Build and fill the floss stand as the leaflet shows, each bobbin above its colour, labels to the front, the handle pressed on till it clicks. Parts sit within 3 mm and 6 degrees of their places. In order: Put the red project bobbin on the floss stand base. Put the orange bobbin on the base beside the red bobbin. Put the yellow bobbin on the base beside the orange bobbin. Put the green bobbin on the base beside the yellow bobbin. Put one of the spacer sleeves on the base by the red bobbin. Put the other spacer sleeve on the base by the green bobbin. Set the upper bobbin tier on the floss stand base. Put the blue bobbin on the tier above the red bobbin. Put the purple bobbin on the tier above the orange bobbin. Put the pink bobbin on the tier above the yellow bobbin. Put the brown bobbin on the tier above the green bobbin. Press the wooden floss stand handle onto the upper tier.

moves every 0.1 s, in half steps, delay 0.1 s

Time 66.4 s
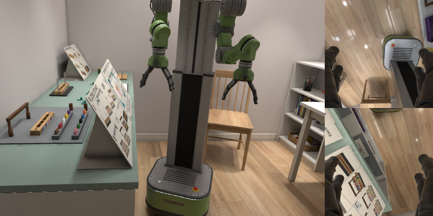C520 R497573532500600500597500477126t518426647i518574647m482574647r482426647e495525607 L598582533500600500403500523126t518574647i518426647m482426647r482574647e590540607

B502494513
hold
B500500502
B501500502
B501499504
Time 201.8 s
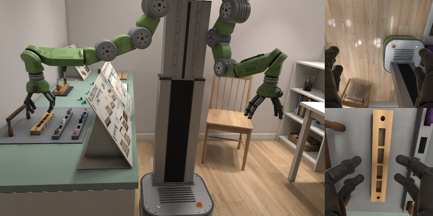C520 R362608519498599512598500519056t518464646i518536647m482535647r482465647e435536539 L620594510500600500401500486126t518574647i518426647m482426647r482574647e586553576

R508522497497506501500
R504510500
R502502501500500500500
hold
hold
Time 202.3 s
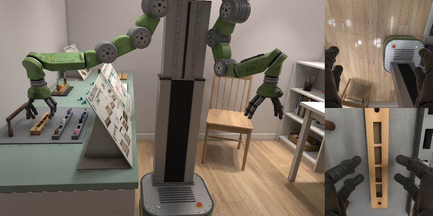C520 R363613518498599512599500515056t518464646i518536647m482535647r482465647e435537539 L620594510500600500401500486126t518574647i518426647m482426647r482574647e586553576

R502512501
R500524500
R500528500
R501526498
R503522499
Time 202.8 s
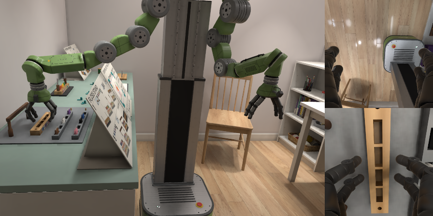C520 R363618518498599512599500516056t518464646i518536647m482535647r482465647e433537538 L620594510500600500401500486126t518574647i518426647m482426647r482574647e586553576

R502514501
R501508503
hold
hold
hold
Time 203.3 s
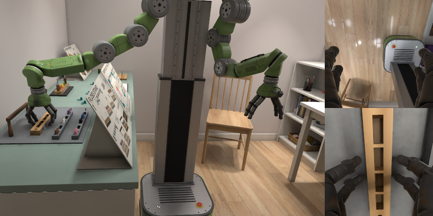C520 R363621518498599512599500516056t518464646i518536647m482535647r482465647e432537538 L620594510500600500401500486126t518574647i518426647m482426647r482574647e586553576

Rt500505500i500494500m500494500r500506500
Rt500511500i500489500m500489500r500511500
Rt500512500i500488500m500488500r500512500
Rt500504500i500494499m500493499r500507499
Rt500514496i500479493m500479493r500521493
Rt500524490i500464484m500464483r500536483
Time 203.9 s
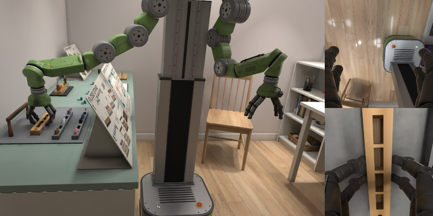C520 R363621518498599512599500516036t518474646i518526646m482526646r482474647e432537538 L620594510500600500401500486126t518574647i518426647m482426647r482574647e586553576

Rt500529487i500460480m500459479r500541479
Ri500461481m500461480
Rt500527488i500462481m500462481r500539480
Rt500526489i500462482r500538481
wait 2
R504488502
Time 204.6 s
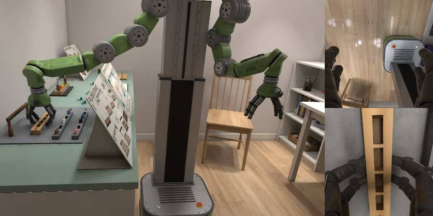C520 R363621518498599512599500516034t518476646i518525646m482525646r482475646e432537538 L620594510500600500401500486126t518574647i518426647m482426647r482574647e586553576

R504478502
R502466501
R501458503
R501456503
R501458503
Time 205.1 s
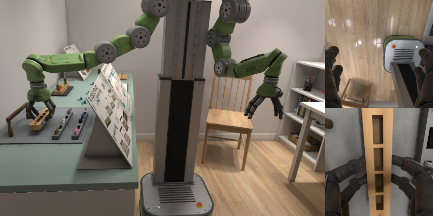C520 R363613517498599512599500516034t518476646i518525646m482525646r482475646e435537539 L620594510500600500401500486126t518574647i518426647m482426647r482574647e586553576

R502474501
R502490501
hold
hold
R499484511
R498468521
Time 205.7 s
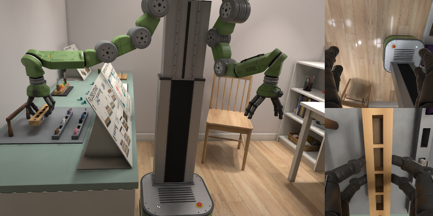C520 R363610518498599512599500516034t518476646i518525646m482525646r482475646e435536539 L620594510500600500401500486126t518574647i518426647m482426647r482574647e586553576

R497456534
R493452546
R491444560
R488436570500502500500
R488432574
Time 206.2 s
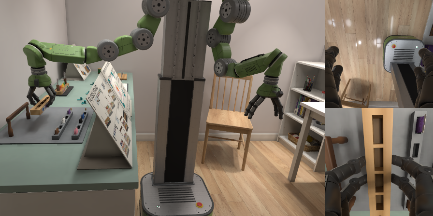C520 R361597529498599512599501516033t518476646i518525646m482525646r482475646e436534545 L620594510500600500401500486126t518574647i518426647m482426647r482574647e586553576

R487432578
R486434580
R486434580
R488436581
R487438578501502498500
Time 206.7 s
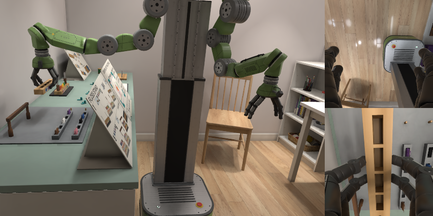C520 R356580550498599511599501515033t518476646i518525646m482525646r482475646e433527554 L620594510500600500401500486126t518574647i518426647m482426647r482574647e586553576

R488444572
R489452564
R492462554
R493470546
R497482534
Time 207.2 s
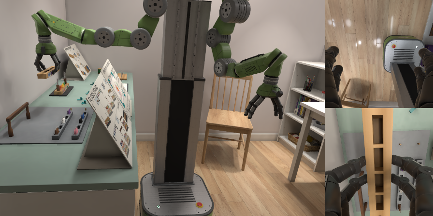C520 R353568567498599512599500514033t518476646i518525646m482525646r482475646e430520561 L620594510500600500401500486126t518574647i518426647m482426647r482574647e586553576

R499492524
R500496513
hold
hold
hold
hold
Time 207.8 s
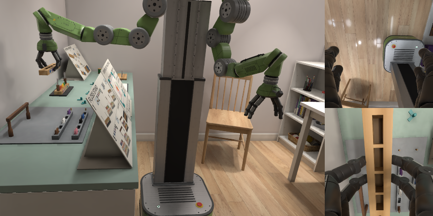C520 R352566571499599512599500514033t518476646i518525646m482525646r482475646e429519562 L620594510500600500401500486126t518574647i518426647m482426647r482574647e586553576

R503498499
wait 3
B498500500
B493500500
B485500500
B476500500
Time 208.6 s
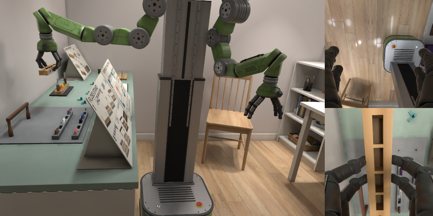C520 R352566573498599512599500514033t518476646i518525646m482525646r482475646e429519565 L620594512500600500401500486126t518574647i518426647m482426647r482574647e586553579

B468500500
B461500500
B455500500
B449500500
B444500499
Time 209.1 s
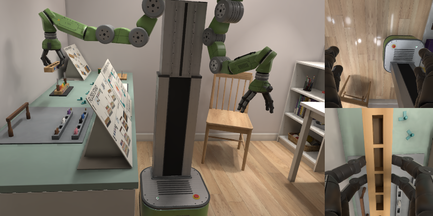C520 R349566595499599512599500514033t518476646i518525646m482525646r482475646e426519587 L617594535500600500401500486126t518574647i518426647m482426647r482574647e583553600

B440500499
B437500500
B435500500
B434500500
B435500500
